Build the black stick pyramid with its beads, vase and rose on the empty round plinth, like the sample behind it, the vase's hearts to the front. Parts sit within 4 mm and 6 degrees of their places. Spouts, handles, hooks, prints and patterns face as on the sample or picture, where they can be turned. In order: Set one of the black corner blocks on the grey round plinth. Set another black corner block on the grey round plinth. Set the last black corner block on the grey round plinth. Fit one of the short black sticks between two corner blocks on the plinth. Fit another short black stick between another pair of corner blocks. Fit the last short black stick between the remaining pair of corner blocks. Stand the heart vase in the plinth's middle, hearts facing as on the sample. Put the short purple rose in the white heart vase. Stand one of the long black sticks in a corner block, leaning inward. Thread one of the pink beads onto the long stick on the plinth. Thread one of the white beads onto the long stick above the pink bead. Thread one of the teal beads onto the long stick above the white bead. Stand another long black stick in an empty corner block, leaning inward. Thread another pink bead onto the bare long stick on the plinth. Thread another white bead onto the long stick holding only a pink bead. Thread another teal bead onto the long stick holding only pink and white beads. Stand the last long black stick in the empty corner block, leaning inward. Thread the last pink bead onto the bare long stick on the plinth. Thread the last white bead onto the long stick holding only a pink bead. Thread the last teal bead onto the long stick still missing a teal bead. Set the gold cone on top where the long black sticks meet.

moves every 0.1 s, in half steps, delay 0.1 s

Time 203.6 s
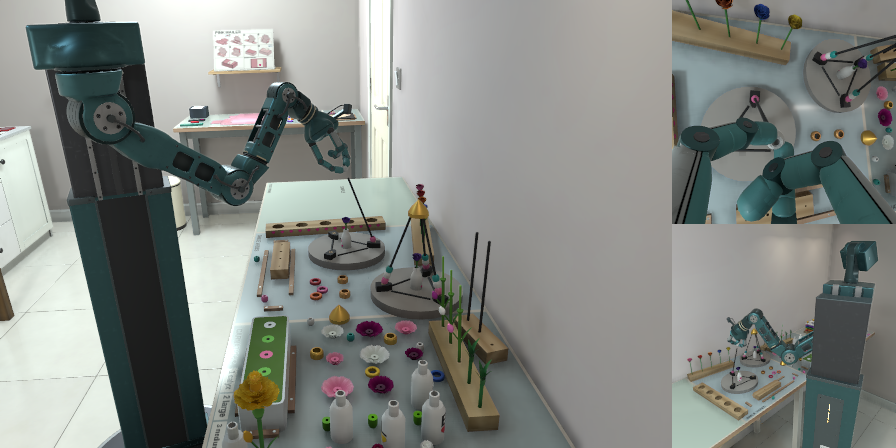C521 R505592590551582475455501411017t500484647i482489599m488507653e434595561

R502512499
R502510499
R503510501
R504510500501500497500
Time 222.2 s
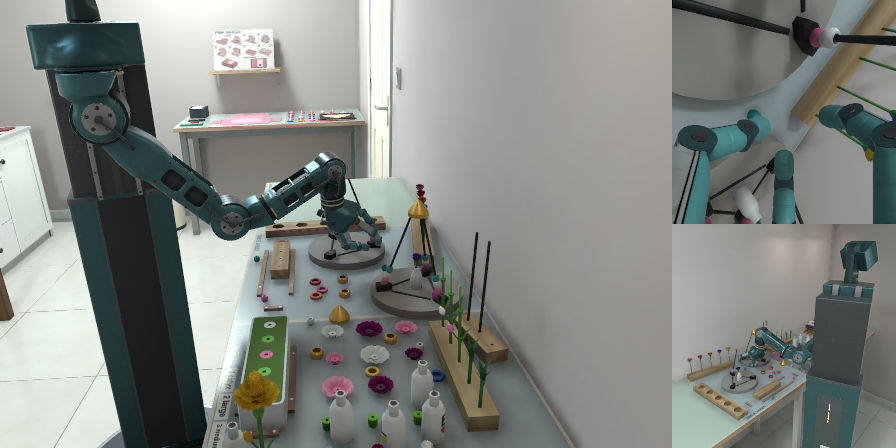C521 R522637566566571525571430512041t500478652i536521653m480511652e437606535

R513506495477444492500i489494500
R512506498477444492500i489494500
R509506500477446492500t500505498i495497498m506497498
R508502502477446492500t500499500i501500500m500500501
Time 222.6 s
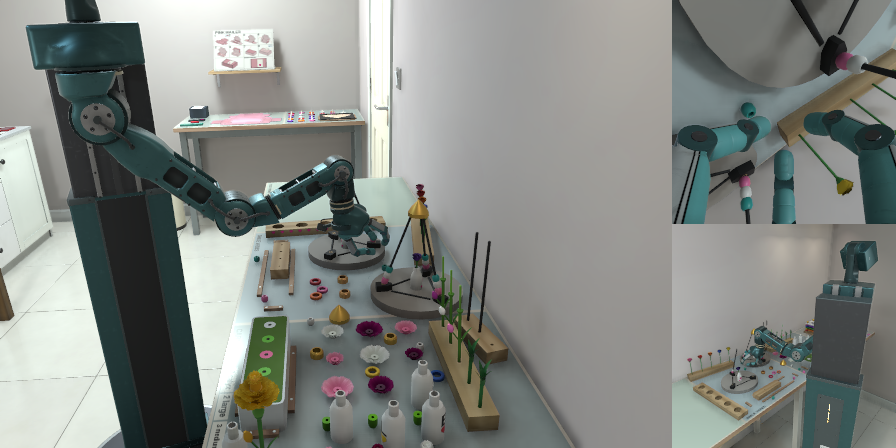C521 R525639565557573538553432550031t500478652i523513653m480511652e440603534

R507502505477446492500t500499501i497498500m499500501
R507502505475446493500t500506498i489494496m507496496
R507502505475444493500t500499500i500500501m499501500
R506502503476444495500i499500500
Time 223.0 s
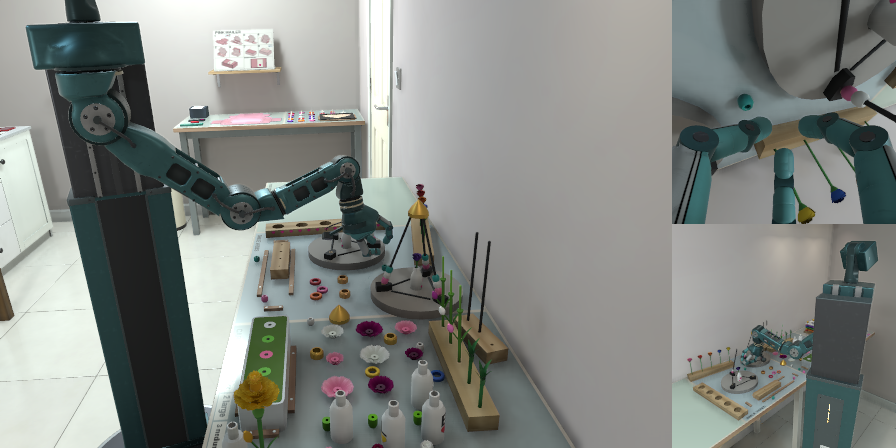C521 R526640566544577546523441578021t500481651i518510651m484509651e443600535

R507502501476446495500
R507500501475446493500t500498501i500500501
R505500502475446493500
R504500503476446495500
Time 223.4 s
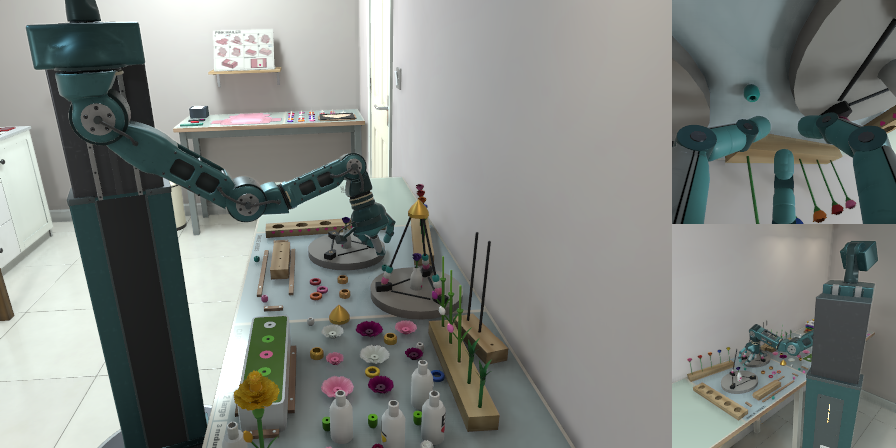C521 R527640566527584546485456589028t500477652i520512652m481511652e446596536

R504500503476446495500
R505498502475446496500
R505498502475446496500
R504500500476446495500
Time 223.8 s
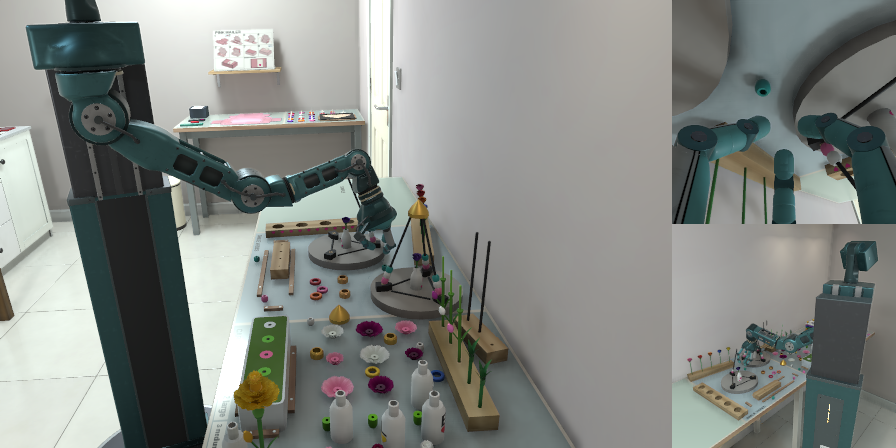C521 R528640566512592538448473581028t500477652i520511653m481511652e449591539

R506502499476446495500
R507502496474446494500
R509502495474446494500
R509506492475448496500
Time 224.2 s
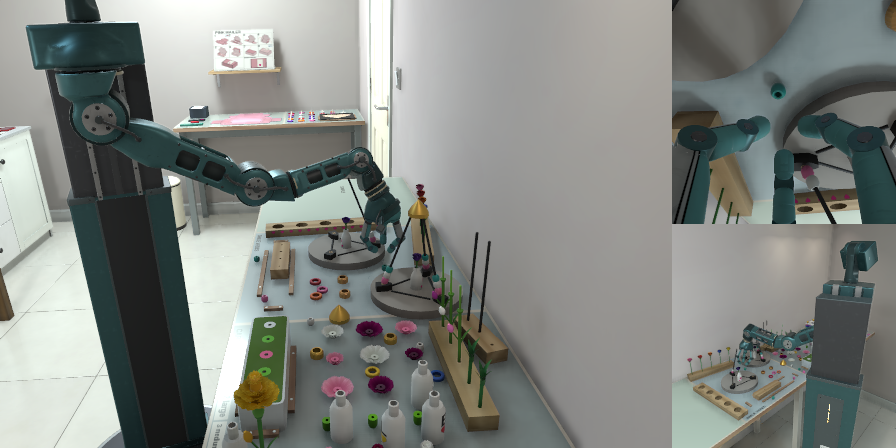C521 R529641566503597523418489557028t500477652i520511653m481511652e451588541

R509508492477448497500
R509510492477448497500
R508512493480452497500
R504510495486464499500
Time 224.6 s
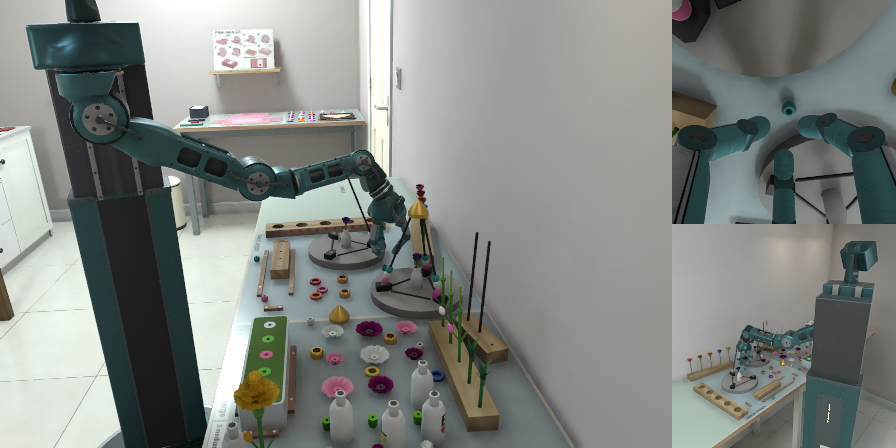C521 R531643563500600506402498522028t500477652i520511653m481511652e452585542

R503506496492478498500
R502502499496490497500
hold
hold
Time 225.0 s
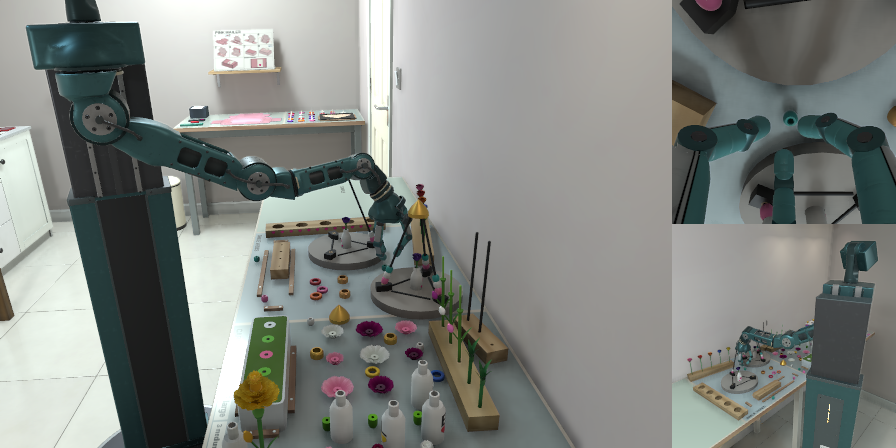C521 R532644563500600500400500508028t500477652i520511653m481511652e452585542

R501514497501500502500
R503530494
R503534494
R501532497
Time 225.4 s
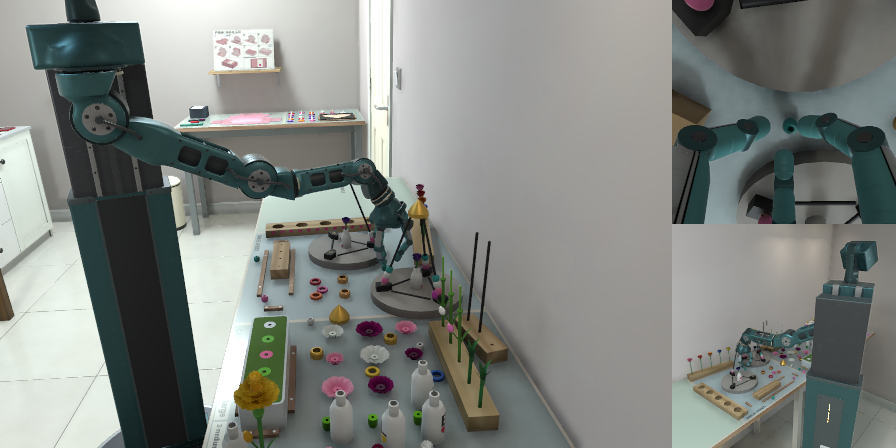C521 R532648562499600500400499507028t500477652i520511653m481511652e453584542

R500526500
R500518500
R500508500
hold
